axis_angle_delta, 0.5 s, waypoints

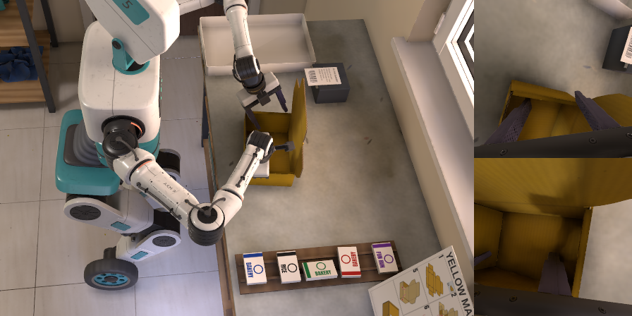R 456 -131 16, 16 29 -94, -5 -95 -30, 0. L 491 36 65, 38 2 -92, 84 40 36, 93. Base. Camera 204 -1146 1613, 9 55 -83, 100 -5 7

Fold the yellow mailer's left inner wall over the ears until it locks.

right position: 0.2 -0.2 -1.6; rotation: -0.99 0.12 -0.04 0.9
left position: 0.0 -0.2 0.3; rotation: 0.36 -0.04 -0.93 19.9; gripper: 9.2
base: 0.0 0.0 0.0
